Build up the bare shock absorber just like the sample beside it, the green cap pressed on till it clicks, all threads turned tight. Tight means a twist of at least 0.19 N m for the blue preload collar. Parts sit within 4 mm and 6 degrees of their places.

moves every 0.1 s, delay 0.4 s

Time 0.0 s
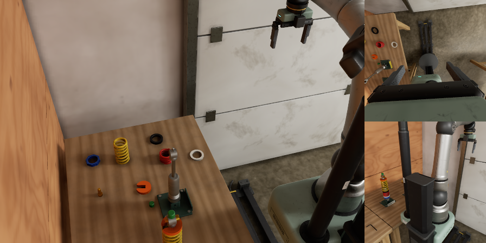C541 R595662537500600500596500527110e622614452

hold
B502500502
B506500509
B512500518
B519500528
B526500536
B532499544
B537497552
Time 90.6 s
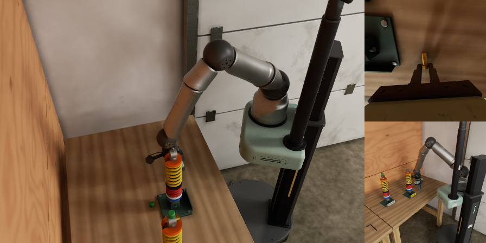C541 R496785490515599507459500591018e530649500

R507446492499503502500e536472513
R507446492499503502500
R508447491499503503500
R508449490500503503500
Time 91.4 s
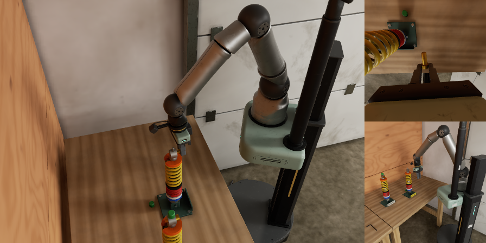C541 R501742483509600503466500594018e557624511

R509483470500502501500
R508491472
R507496476499501500500
R504498482
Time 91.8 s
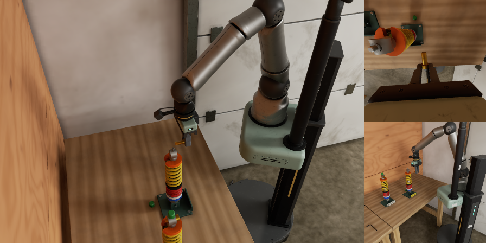C541 R505723475505600502469500595018e567619517

R502499489
R501500495
hold
hold
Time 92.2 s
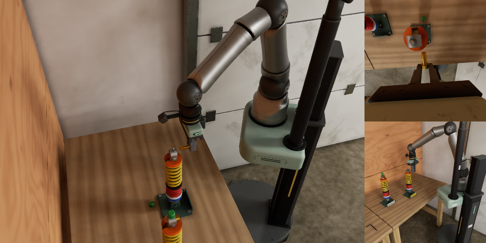C541 R509718463505600502471500596018e569620514

hold
R498500500
R496500499
R492500498
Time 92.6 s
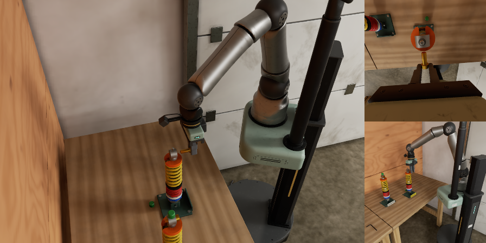C541 R509718460505600501472500596018e568620513

R489500497
R487500496
R486500495
R484500496
R486501496
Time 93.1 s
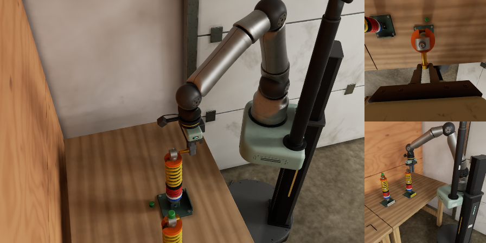C541 R507718460505600501472500596018e567621512

R491500497
R494500498
hold
hold
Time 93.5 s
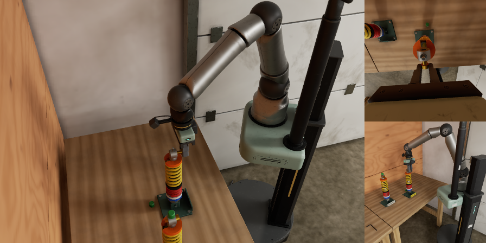C541 R501718458505600501472500596018e563623509

R499500500500500500522
hold
hold
hold
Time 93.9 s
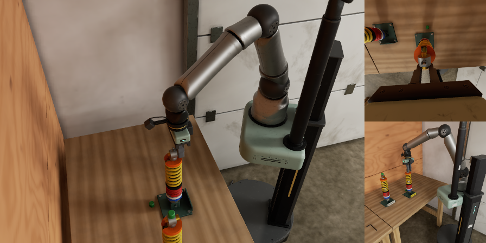C541 R499718457505600501471500596018e561624507

hold
hold
R500500500
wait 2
R503497500500498500500
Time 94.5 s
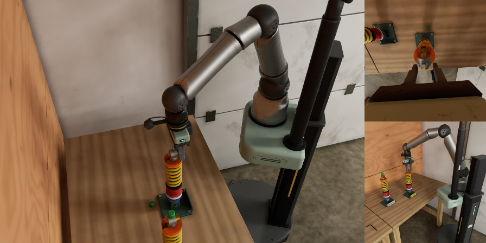C541 R498718457505600501472500596040e561624507

R506493501500495501500
R510488504500492501500
R512486506500488501500
R510488508499485502500
R507493509498483502500
R500502512499482502500
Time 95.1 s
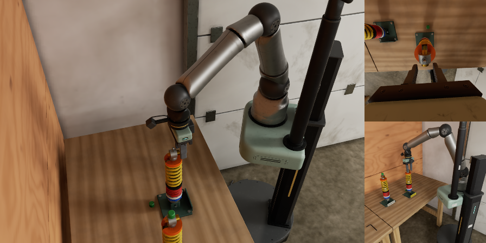C541 R500716458504600501467500594040e562623508

R494510512499482502497
R490515513498482502500
R488517515498482502500
R488518515498482502500
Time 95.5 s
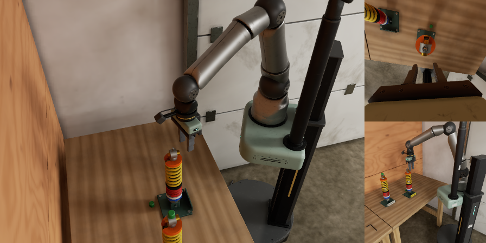C541 R504712461501600500446500584040e567620514

R488519514498482502500e494502500
R488518514498482502500
R488518514498482501497
R488518515498482501500
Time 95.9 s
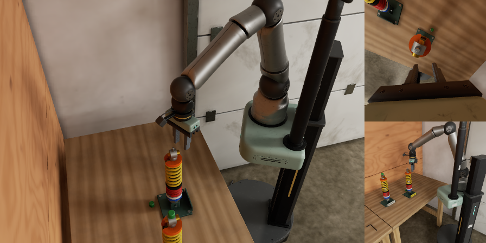C541 R499719468498600498425500566037e566620517

R489518514497482501500
R489519512497482501500
R488520510497482501500
R489520506497482501500
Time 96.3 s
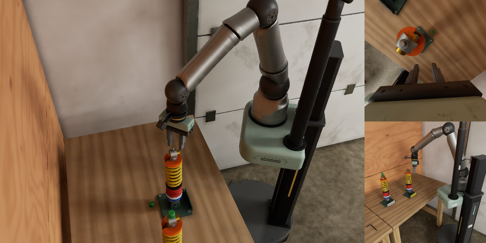C541 R494727474497600494410500543034e562621517

R490520502497482500500
R490521497497482500500
R490523494497482500500
R490524490497482500500
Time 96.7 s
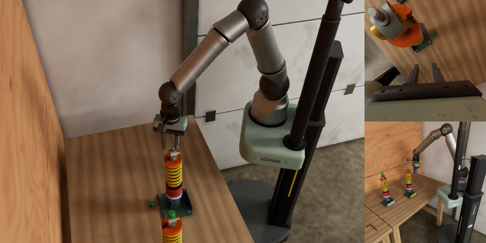C541 R489735479498599489401500516034e555623519

R490525486497482500500
R491526484497482500500
R492525484497482499500
R491525484497482499500
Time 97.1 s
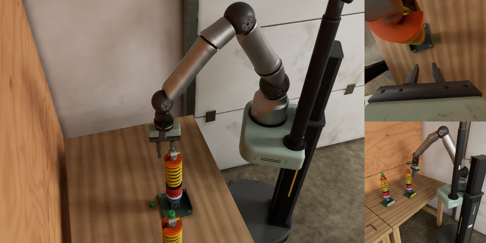C541 R485745477502599485401500489034e545628519

R491525484497482499500e476524492
R491525484497482499500
R491525484497483499500
R490525485497483498500
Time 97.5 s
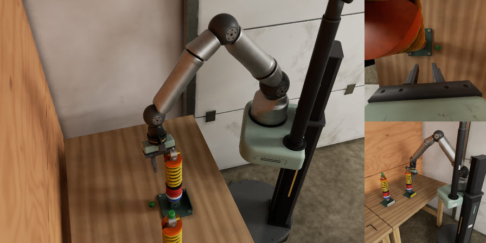C541 R481756470508598482408500462034e533636517

R491525485498482498500
R491524486498483498500
R492521487498486499500
R493517490498489499500
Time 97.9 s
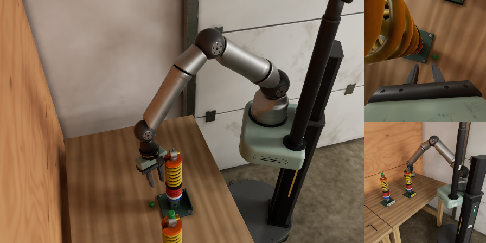C541 R476767463515597481421500438034e523648514

R496512492499491499500
R497508495499494499500
R498505496500496500500
R499503499500498500500
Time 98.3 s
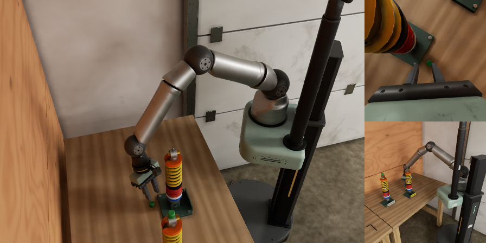C541 R473777457522596483439500421034e514661511

hold
hold
hold
R500502500
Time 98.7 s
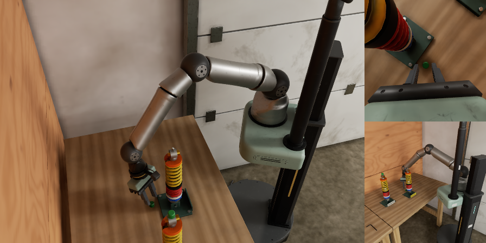C541 R471781455525596484446500416034e511668510

R500505500
R500509500
R500511500
R499511500
R499509499
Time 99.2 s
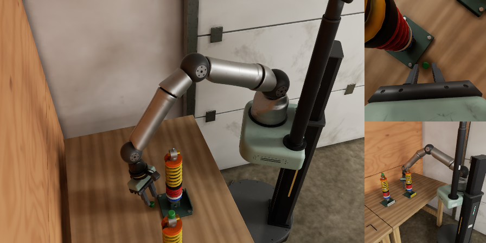C541 R472781455525595484446500416034e511668510

R500507500
R500505500500500500466
hold
R500499500
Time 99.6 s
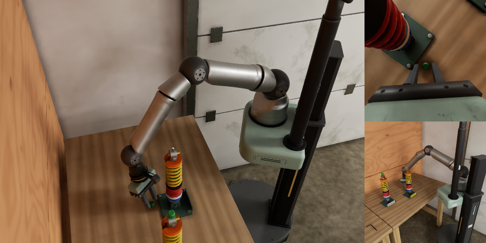C541 R471785455525595484446500416034e510671509

hold
hold
hold
R500495500500502500500
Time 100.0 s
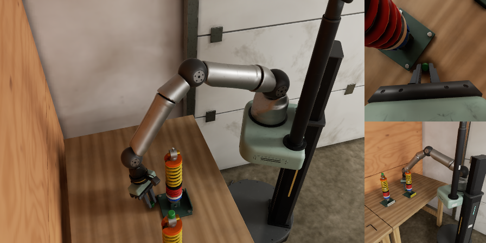C541 R471787455525595484446500416019e509673509

R501488500500504500500
R501477500500507500500
R501467501500510500500
R502458501500513500500e517466505
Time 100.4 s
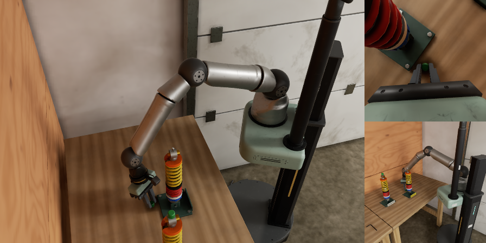C541 R471787455525595484445500416019e509672509

R503451501500515500500
R504449500500515500500
R504449501500516499500
R504449501500516499500
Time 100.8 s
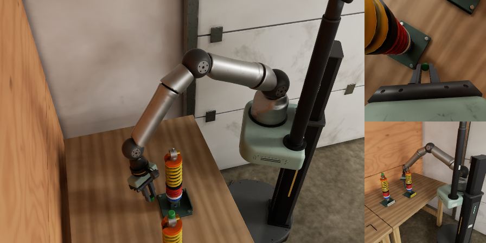C541 R472775456522595481435500424019e512665511

R504448501500515500500
R504449501500515500500
R505449500500515500500
R505449500501515499500
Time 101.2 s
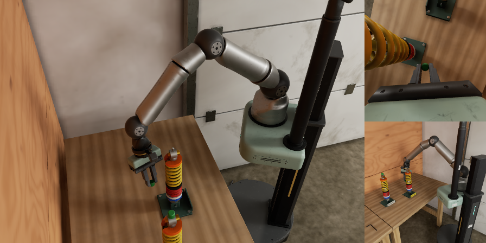C541 R473753456517595475419500442019e522648514

R505449500501515499500e529479503
R507454501500515500500
R511460500500514500500
R515468500500513500500
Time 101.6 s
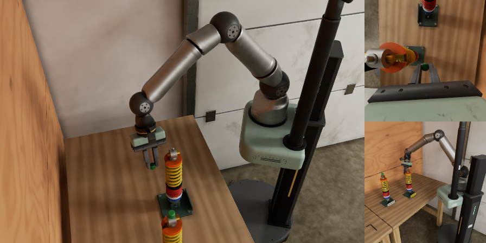C541 R476730456511595472407499462019e534635518

R518477499500512500500
R521486500500511500500
R521494500500510500500
R519499499500507499500
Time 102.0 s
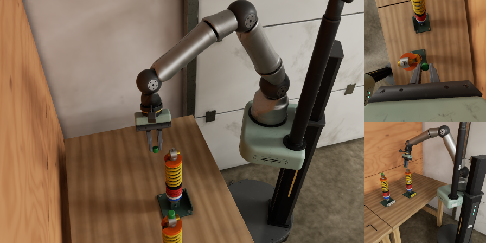C541 R479711456505595471401500484019e547626520

R517502499500505499500
R512503499500503500500
R507501500500502500500
R503500500
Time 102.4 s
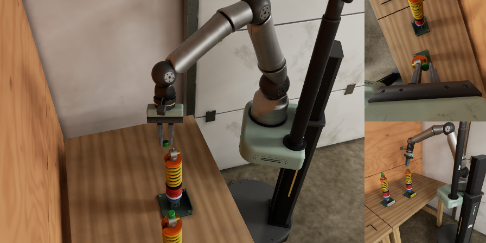C541 R488706456500595470400500500019e557621523

hold
hold
hold
R500502500
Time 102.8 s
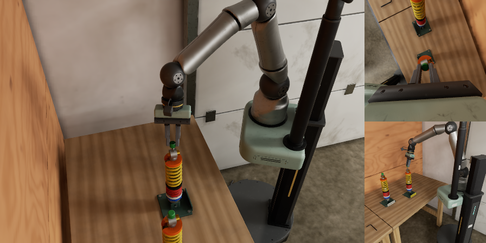C541 R493706456499595470400500505019e561619524

R500503500
R500505499
R500507499499500501500
R500508499
R500507500
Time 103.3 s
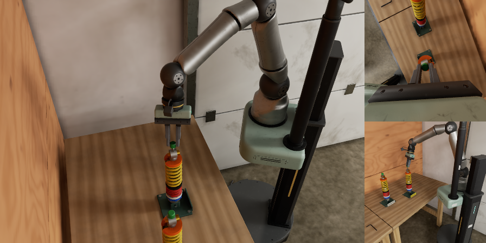C541 R493707456499595470400500505019e562619524

R500507500
R500504500
hold
hold
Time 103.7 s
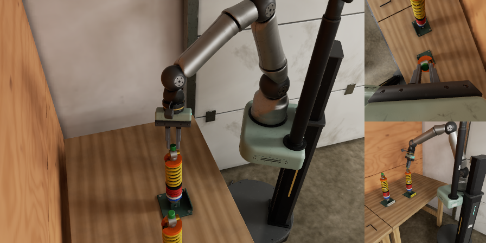C541 R493710456498595469400499505019e561619524

R500500500500500500500
hold
hold
hold
R500500500500500500515
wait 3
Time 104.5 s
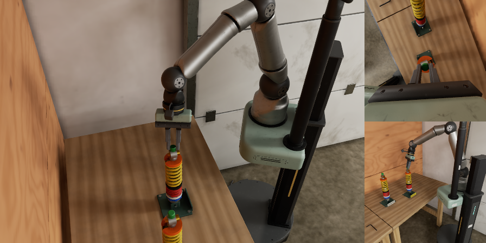C541 R493710456498595469400499505019e561619524

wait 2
R500499499
R500497498
R500492496501500499500
R500488495
R500489496500500500500
R500492497
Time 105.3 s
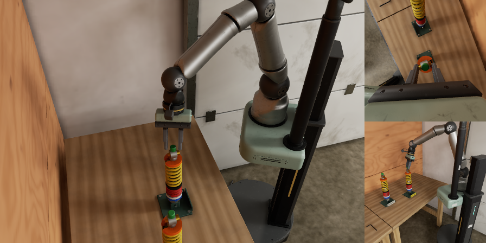C541 R493710455498595469400499505034e561619524

hold
hold
R500500500500500500466
hold
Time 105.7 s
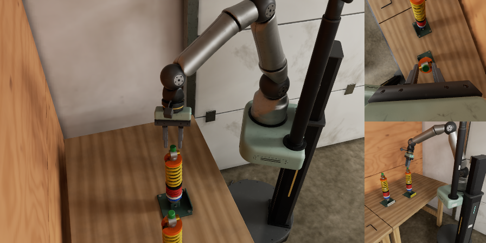C541 R493706454499595470400500505034e561619523

hold
hold
R500501500
R500502500
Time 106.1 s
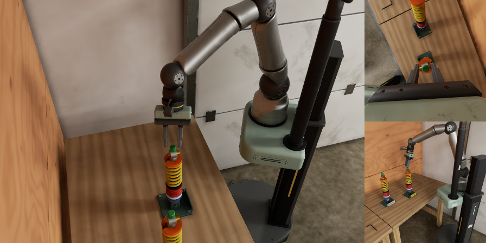C541 R493705453498595469400500505016e561619523

R500504500
R500507500
R500509500
R500509500
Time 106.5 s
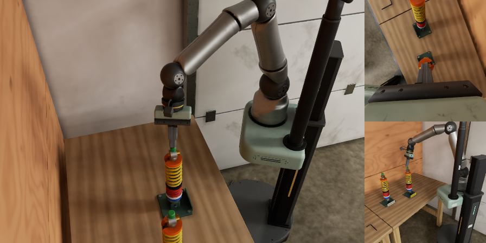C541 R493705453498595469400500505000e561619523

R500513500
R500514500
R500515500
hold
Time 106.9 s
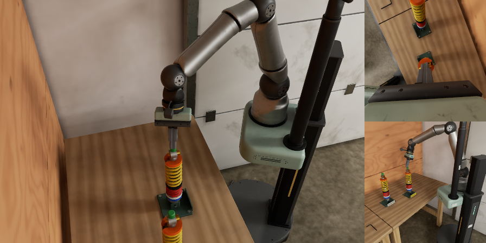C541 R493707453498595469400499505000e561619523

hold
R500512499
R500507500501500499510
R500498501501500499507
R500489503500500499514
R500479508500500500500
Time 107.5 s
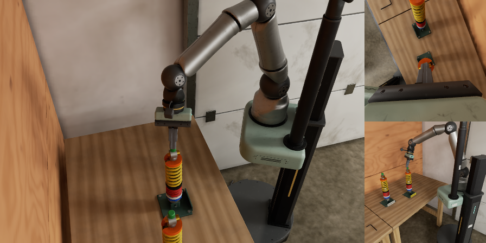C541 R493707453498595469400499505000e561619523

R501475515500500500540
R501478521500500500531
R501481524500500500528
R501484524
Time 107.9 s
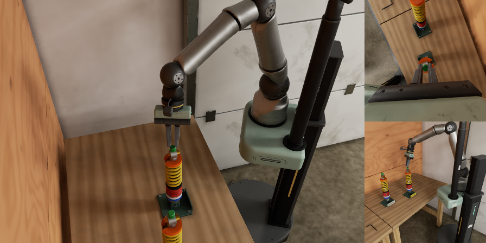C541 R493704454499595469400500505022e561619524

R501486522500500500515
R500488518
R500491514500500500505
R500495509
